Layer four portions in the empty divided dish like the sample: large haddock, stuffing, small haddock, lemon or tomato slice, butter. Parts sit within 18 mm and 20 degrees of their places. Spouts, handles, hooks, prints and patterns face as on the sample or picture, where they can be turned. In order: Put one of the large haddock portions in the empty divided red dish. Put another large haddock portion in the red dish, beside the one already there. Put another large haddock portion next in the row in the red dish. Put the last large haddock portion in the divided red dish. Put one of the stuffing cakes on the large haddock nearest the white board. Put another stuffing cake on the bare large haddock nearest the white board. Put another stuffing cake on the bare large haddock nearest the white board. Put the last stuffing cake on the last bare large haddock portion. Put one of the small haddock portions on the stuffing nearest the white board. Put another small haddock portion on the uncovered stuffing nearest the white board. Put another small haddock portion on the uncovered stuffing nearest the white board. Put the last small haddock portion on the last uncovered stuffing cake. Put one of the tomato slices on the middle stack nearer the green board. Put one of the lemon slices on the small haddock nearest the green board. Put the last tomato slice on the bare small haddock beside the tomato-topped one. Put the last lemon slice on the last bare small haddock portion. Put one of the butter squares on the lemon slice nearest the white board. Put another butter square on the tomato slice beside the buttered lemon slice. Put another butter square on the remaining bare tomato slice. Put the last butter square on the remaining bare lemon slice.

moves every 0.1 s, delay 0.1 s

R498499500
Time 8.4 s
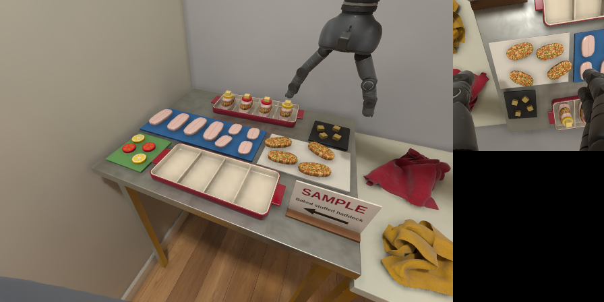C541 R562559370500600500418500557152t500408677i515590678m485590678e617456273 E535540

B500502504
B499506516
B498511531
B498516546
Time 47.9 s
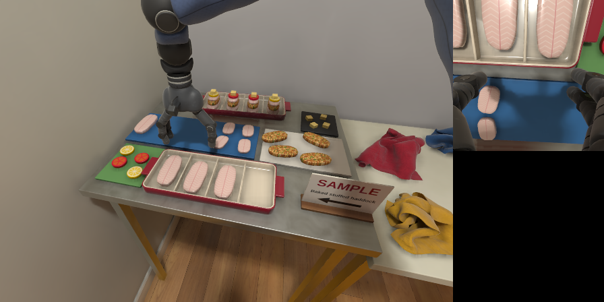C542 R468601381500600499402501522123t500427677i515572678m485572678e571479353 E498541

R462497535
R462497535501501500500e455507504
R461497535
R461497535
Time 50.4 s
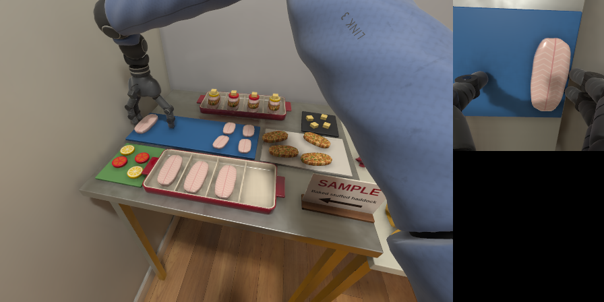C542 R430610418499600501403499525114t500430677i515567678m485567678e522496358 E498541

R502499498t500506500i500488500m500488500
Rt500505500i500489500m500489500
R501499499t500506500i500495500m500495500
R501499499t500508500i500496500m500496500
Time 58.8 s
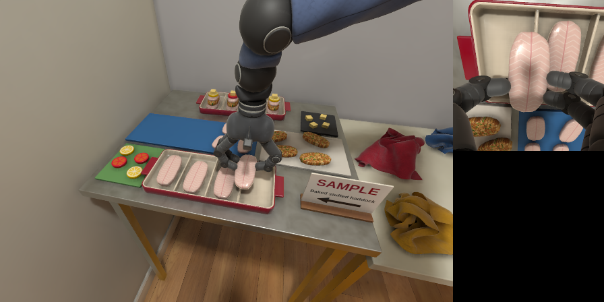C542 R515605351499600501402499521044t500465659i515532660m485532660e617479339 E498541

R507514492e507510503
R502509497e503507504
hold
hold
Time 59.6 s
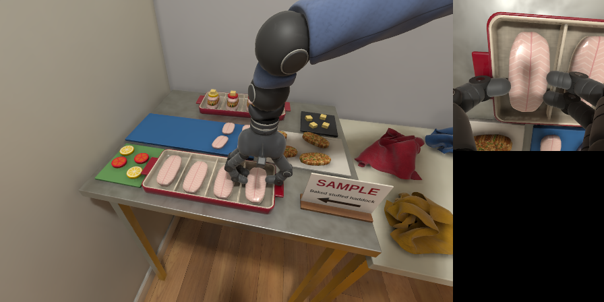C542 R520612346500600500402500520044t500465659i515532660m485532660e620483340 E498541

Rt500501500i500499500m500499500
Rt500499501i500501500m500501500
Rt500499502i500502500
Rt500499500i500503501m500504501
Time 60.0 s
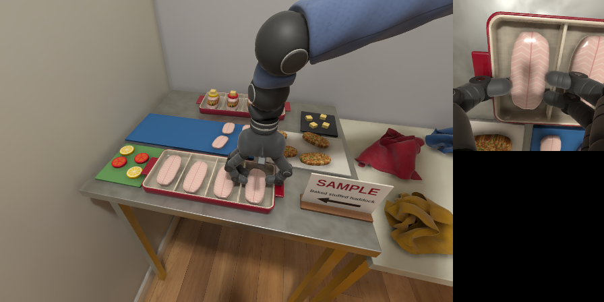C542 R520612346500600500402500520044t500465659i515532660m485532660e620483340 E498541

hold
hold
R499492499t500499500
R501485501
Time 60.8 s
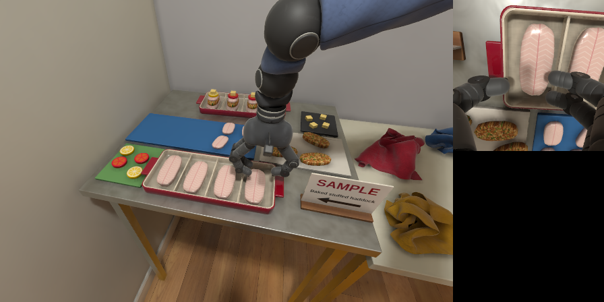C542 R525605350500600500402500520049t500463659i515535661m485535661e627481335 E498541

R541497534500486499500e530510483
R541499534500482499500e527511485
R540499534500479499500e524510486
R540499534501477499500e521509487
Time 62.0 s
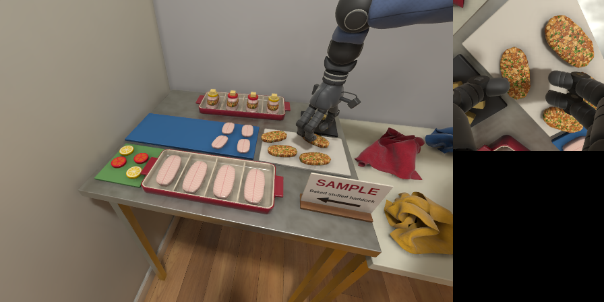C542 R575606392499600499422499438049t500463659i515535661m485535661e650490319 E498541

R501506502501494499500e501504502
R499501500
hold
R499498499501500500500
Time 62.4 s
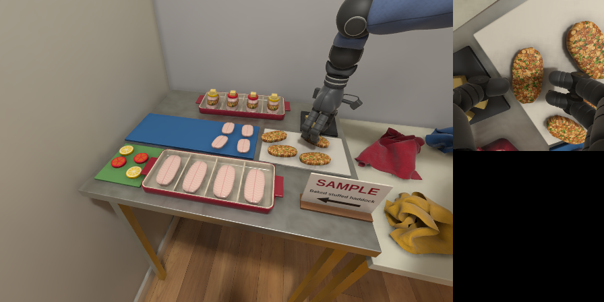C542 R577609395500600499429499429049t500463659i515535661m485535661e650491320 E498541

R499499499
R500504499
R500509499
R499510499
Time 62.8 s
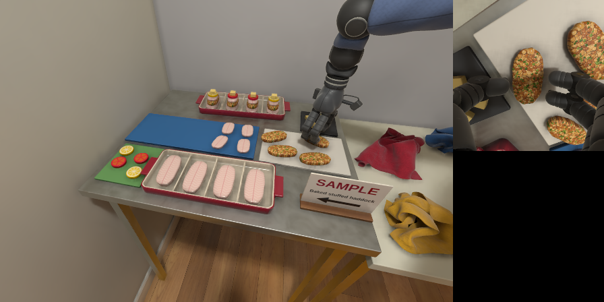C542 R577610395500600500429500429049t500463659i515535661m485535661e651492320 E498541

R499507499
R499503499
hold
hold
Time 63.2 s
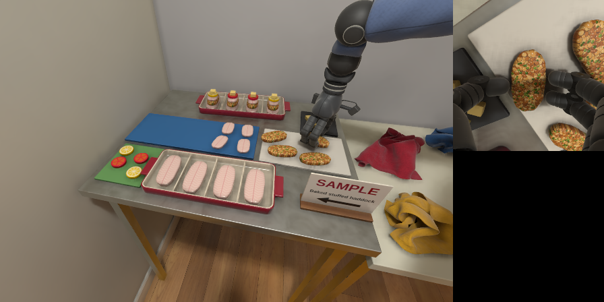C542 R577614395500600500429500429049t500463659i515535661m485535661e651494321 E498541

hold
Rt500509499i500492499m500492499
Rt500501500i500499500m500499500
Rt500501499i500499499m500499499
Rt500501499i500494499m500499499
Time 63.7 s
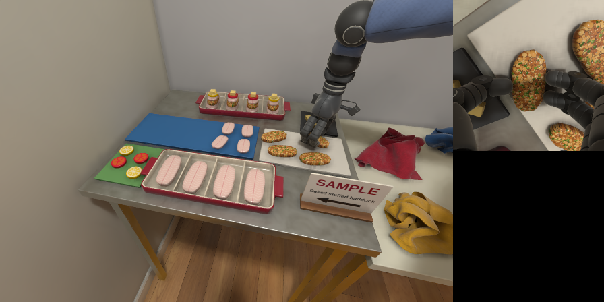C542 R577614395500600500429500429042t500467659i515532661m485532661e651494321 E498541

Ri500494499m500499499
Rt500501500i500495500
Rt500502500i500499500m500499500
Rt500504499i500499499m500498499
Ri500498499m500497499
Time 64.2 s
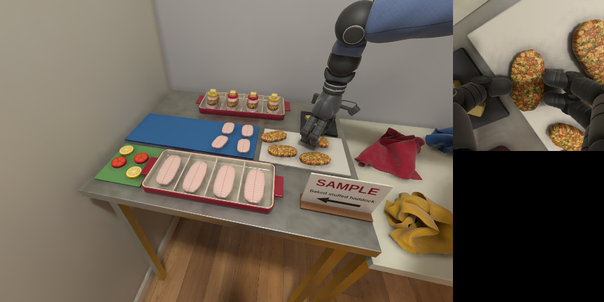C542 R577614395500600500429500429039t500468659i515529660m485531660e651494321 E498541

Rt500504499
hold
Ri500496499
hold
R499497499m500498500
R499495499
R498488499
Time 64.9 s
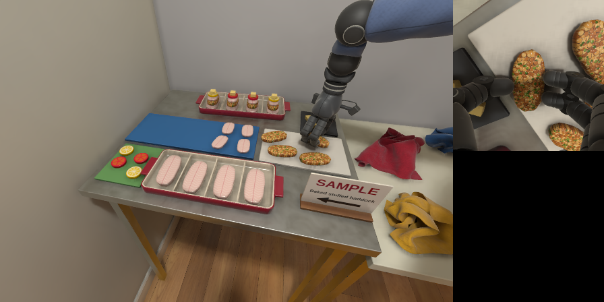C542 R577613395500600500429500429037t500469659i515528660m485529659e651494321 E498541

R498480498e498491496
R493475493500496500500
R485474486500489500500
R477478480500481499500
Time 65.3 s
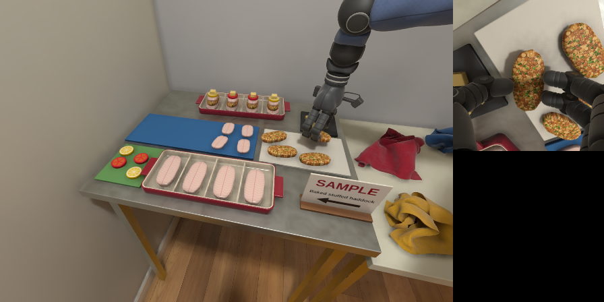C542 R575606393499600500432500426036t500469659i515528660m485529660e651490319 E498541

R473485476500474500500e491487498
R470492474499469500500e491488499
R470496474499465500500e491491502
R470498474500463500500e491492503
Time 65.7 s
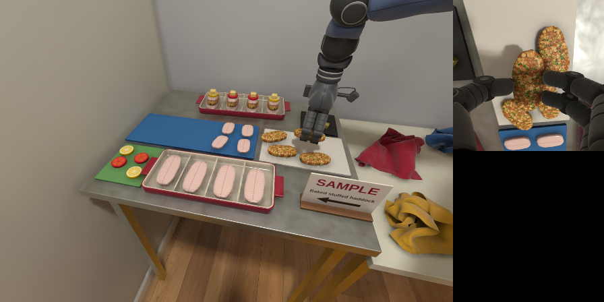C542 R564600383500600500467500406036t500469659i515528660m485529660e647483318 E498541

R471499473500462501500e491492503
R470499473499462501500e489492504
R470499474499462501500e488492505
R470500474500463500500t500503499i500497499e487493506
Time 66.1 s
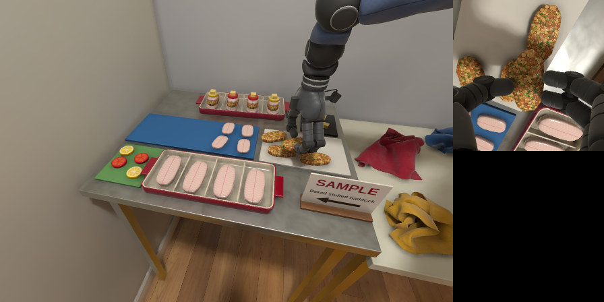C542 R551600372500600500524500403036t500470659i515528660m485529660e642479319 E498541

R470499473500463500500e486492506
R470499473499462501500e485492506
R470499473499462501500t500504499m500498500e485492507
R470500473499464501500e483493508
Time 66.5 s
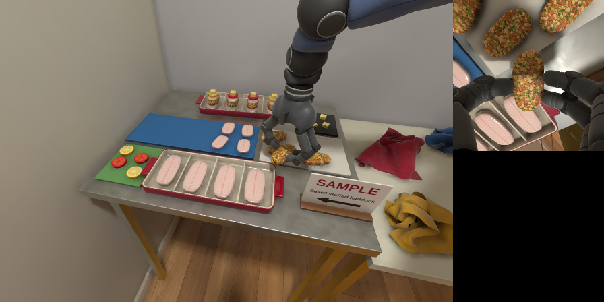C542 R539601361500600500572500431036t500470659i515528660m485529660e634474322 E498541

R470501474499467501500e482494509
R471504475500471500500e481496511
R472508476500477501500e481498512
R477512479499486501500
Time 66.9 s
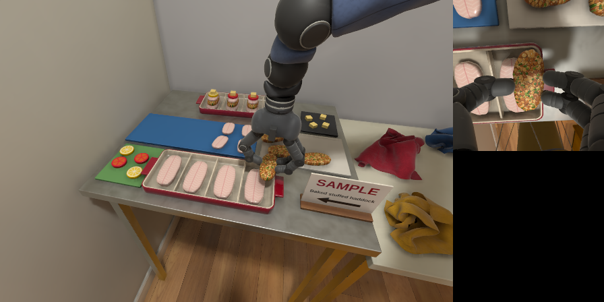C542 R527603350501600500596500472035t500471659i515528660m485528660e624469326 E498541

R484515486
R491514492500499500500
R497510496
R499504498
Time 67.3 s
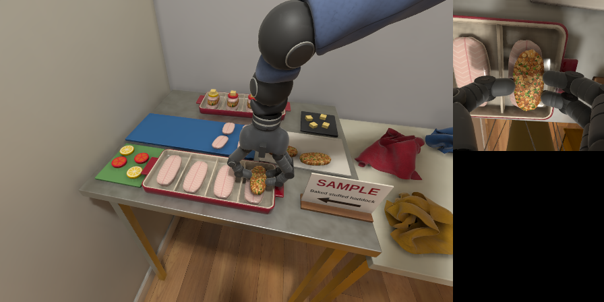C542 R521609345501600500598499480035t500471659i515528660m485528660e617470332 E498541

hold
R499499499
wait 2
Rt500502499i500498499
R499500499t500499500i500499500m500499500
Rt500498500i500502500m500502500
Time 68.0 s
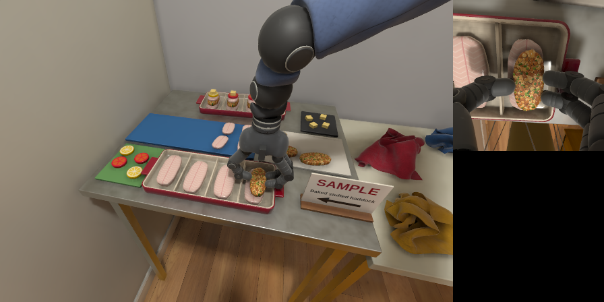C542 R521610344500600500598500480035t500471659i515528660m485528660e616471333 E498541

R499499499t500497500i500503500m500503500
R499497499t500495500i500506500m500506500
R499496499t500495501i500506501m500506501
R499492499t500496501i500505501m500504501
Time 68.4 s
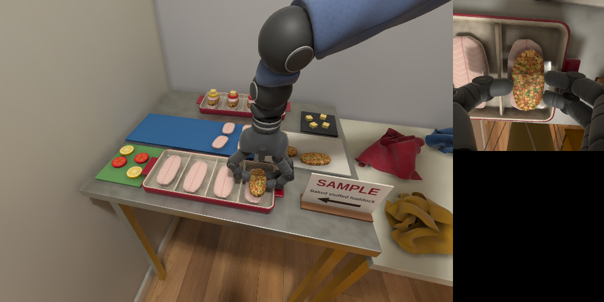C542 R521610344500600500598500480041t500467659i515530660m485531660e616471333 E498541

R500485500
R503475501e512490483
R509469504500501500500e518489477
R523473512500508500500e529496475
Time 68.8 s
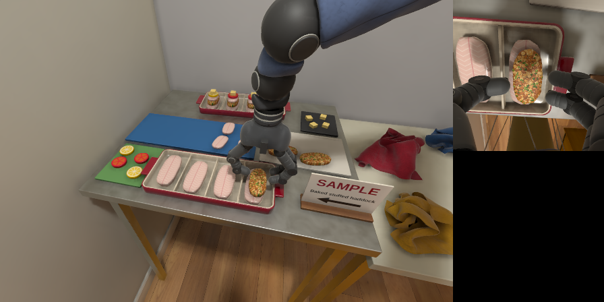C542 R522604345500600500598500480049t500464660i515535661m485535661e619469329 E498541

R537483519500516500500e538506477
R544496523500524500500e539514482
R545504524500530499500e536519487
R545508524500536499500e533521488
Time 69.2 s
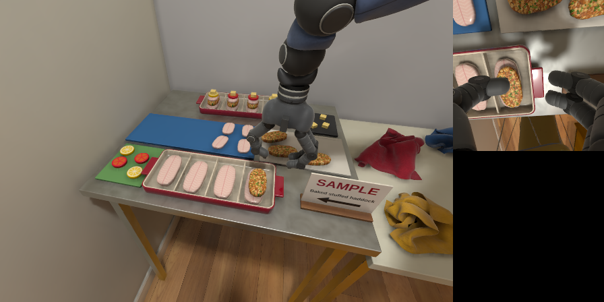C542 R536597353499600500591501459049t500464660i515535661m485535661e633470319 E498541

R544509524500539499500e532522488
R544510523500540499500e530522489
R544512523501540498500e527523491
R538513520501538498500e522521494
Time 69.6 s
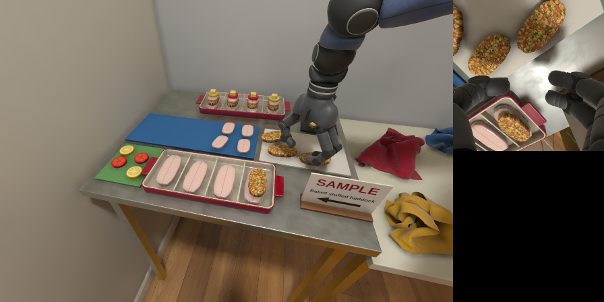C542 R555601363499600499556500417049t500464660i515535661m485535661e647479313 E498541

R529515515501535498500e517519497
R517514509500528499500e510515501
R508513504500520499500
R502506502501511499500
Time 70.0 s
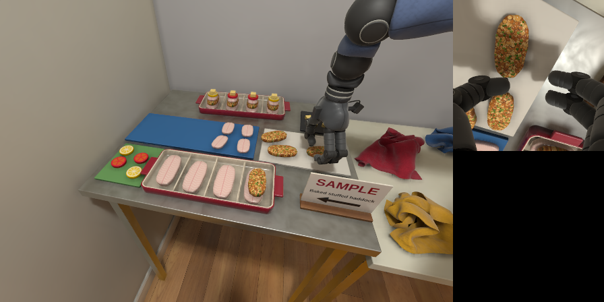C542 R568607370499600499509499400049t500464660i515535661m485535661e654486312 E498541

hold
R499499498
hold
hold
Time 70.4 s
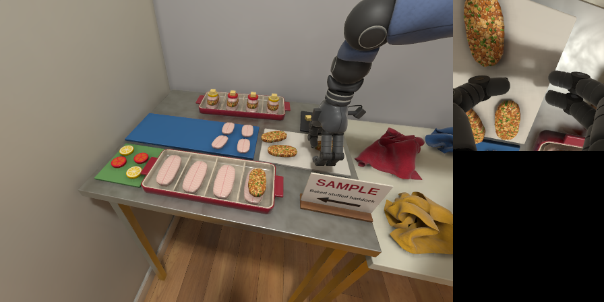C542 R569609371500600500499500400049t500464660i515535661m485535661e655488312 E498541

hold
R502494502
R506491506
R515493514
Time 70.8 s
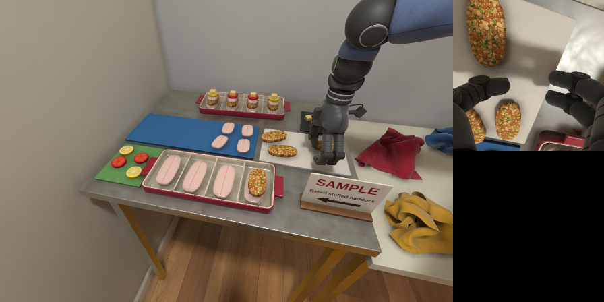C542 R570608372500600500499500400049t500464660i515535661m485535661e655488312 E498541

R523498522
R527502526e505506499
R526504525500501499500
R519503519
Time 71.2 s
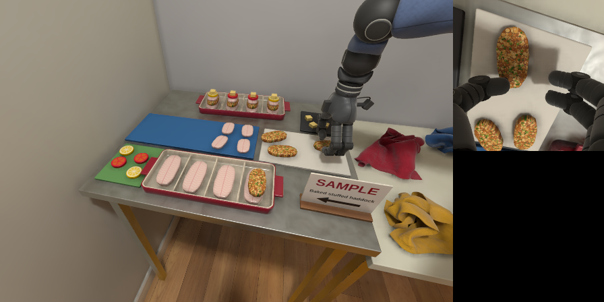C542 R580608382499600499499499400049t500464660i515535661m485535661e657489311 E498541

R512502512
R506500505
hold
R499498499501500500500
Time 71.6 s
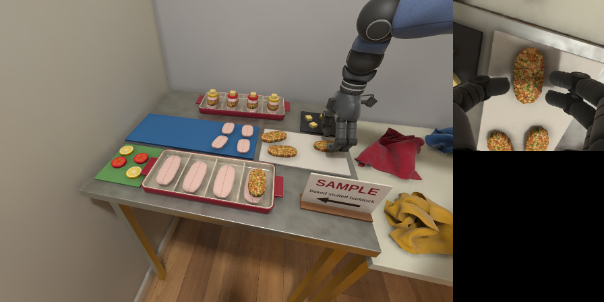C542 R585609386500600499498499400049t500464660i515535661m485535661e657491311 E498541

hold
R499499499
R498504499
R498508499500501500500e505514505
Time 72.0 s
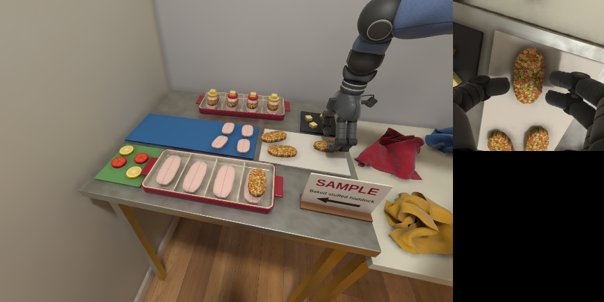C542 R585610387500600500498500400049t500464660i515535661m485535661e658491311 E498541

R499509499e507518505
R500507499e507517504
R499503498
R499500498
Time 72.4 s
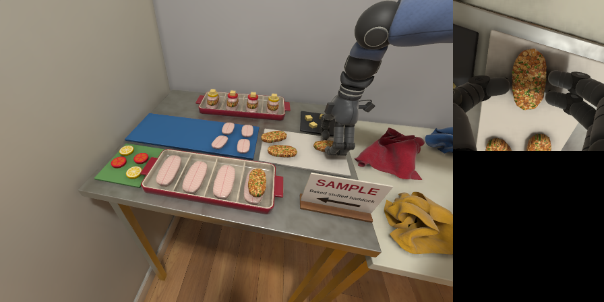C542 R585614386500600500498500400049t500464660i515535661m485535661e660496313 E498541

hold
hold
Rt500508499i500492499m500492499
Rt500501499i500499500m500499500
Rt500501499i500499500m500499500
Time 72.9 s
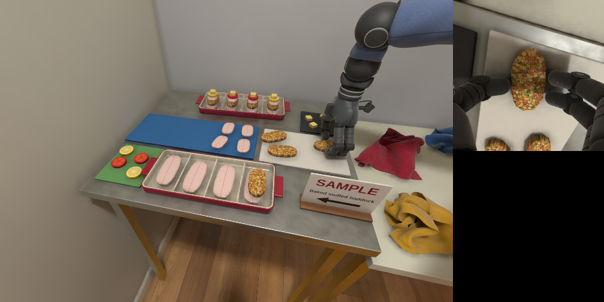C542 R585614386500600500498500400046t500465660i515534661m485533661e660497313 E498541

Rt500506499i500494499m500494499
Ri500494499m500494499
Ri500494499m500494499
Rt500501498i500499499m500499499
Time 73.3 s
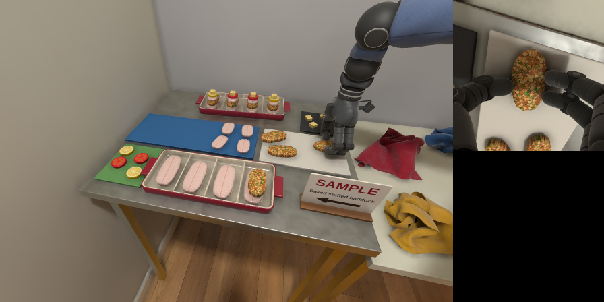C542 R585614386500600500498500400038t500469660i515530661m485530661e660497313 E498541

Rt500503498i500498499m500498499
hold
Ri500497499m500497499
hold
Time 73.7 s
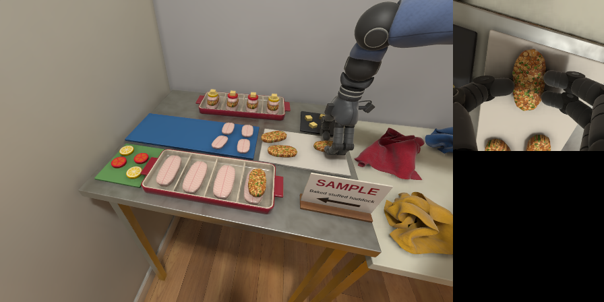C542 R585614386500600500498500400037t500470659i515529660m485529660e660497313 E498541

Rt500503499
hold
R499497499
R499494499
R496487498
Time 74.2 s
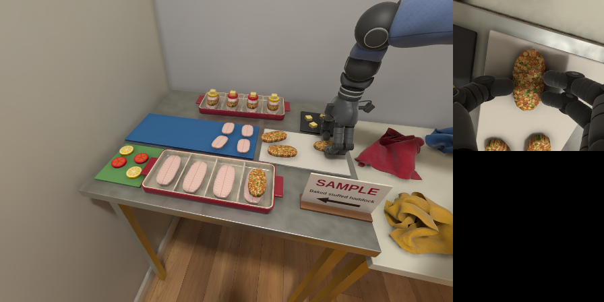C542 R585614386500600500498500400036t500470659i515528660m485528660e660497313 E498541

R491479496
R480476491500498499500
R467480485500493499500e487486506
R456486481500488500500e482485510
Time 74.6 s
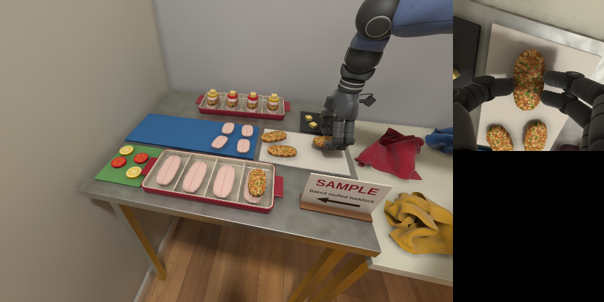C542 R581607385500600500499500400036t500470659i515528660m485528660e658493312 E498541

R452492480500483500500e480487514
R453496479500480500500e479489516
R452497479499477501500e477489516
R452497479499475501500e476489517
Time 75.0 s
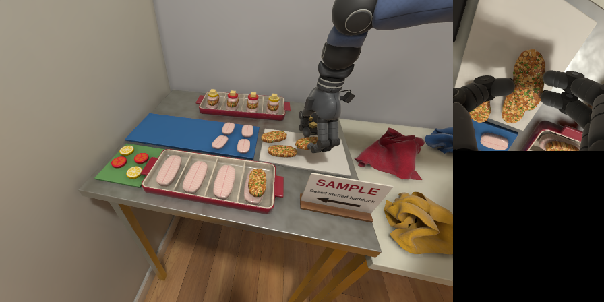C542 R562603376501600501522501402035t500470659i515528660m485528660e649486318 E498541

R452497479500475501500e474489517
R452498478500475501500e472490517
R452498479499475501500e470491518
R452497479499475501500e468490518
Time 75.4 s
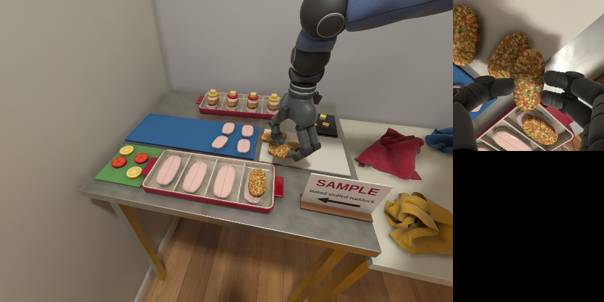C542 R542602368501600501555500417035t500470659i515528660m485528660e636480325 E498541

R451497479500475501500e467490517
R451498479500475501500e465491517
R452499479499476501500e463493517
R453500480499477501500e462494517
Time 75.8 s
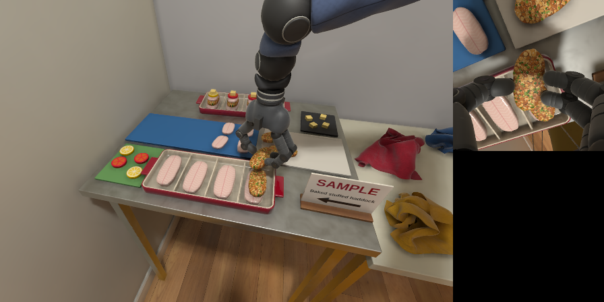C542 R522602359501600501582500443035t500470659i515528660m485528660e620474333 E498541

R454504480500478501500e462497517
R462509483500481501500e467502517
R473515488500485501500e476507516
R485516493500491501500
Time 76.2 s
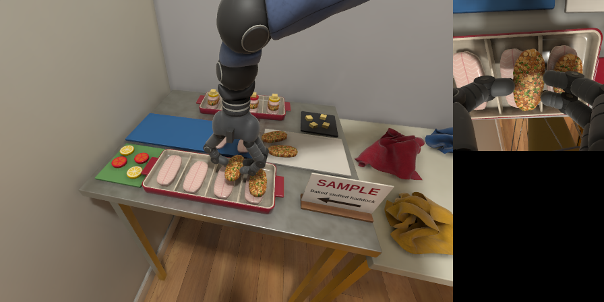C542 R504604350501600500596500472035t500470659i515528660m485528660e602471340 E498541

R494511497500496501500
R498505499
hold
hold
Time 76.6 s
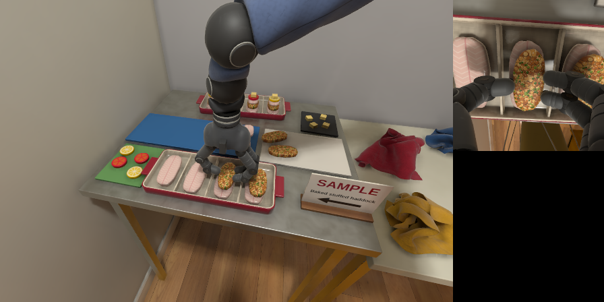C542 R500610349500600500598500480035t500470659i515528660m485528660e597474344 E498541

R499499499
hold
Rt500502499i500499500m500499500
R499500499t500500499i500499500m500499500
Rt500498500i500502500m500502500
Rt500497500i500503500m500503500
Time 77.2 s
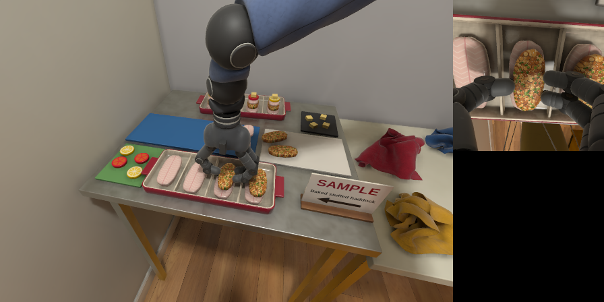C542 R500610349500600500598501480035t500470658i515528660m485528660e598474344 E498541

R499498499t500495501i500505500m500505500
R499497499t500495501i500506501m500506501
R499494499m500504501
R500490499
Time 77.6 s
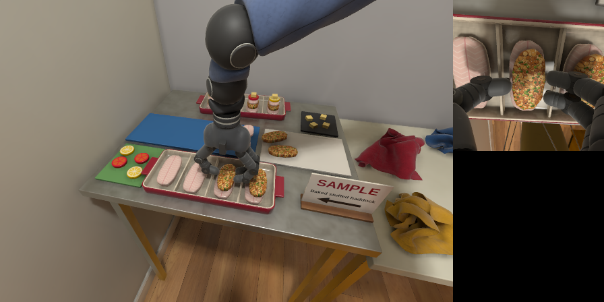C542 R500610349500600500598500480045t500465659i515533660m485533660e598474344 E498541

R504485504
R510482513
R518483522500502500500e522497488
R525489530500507500500e525501489
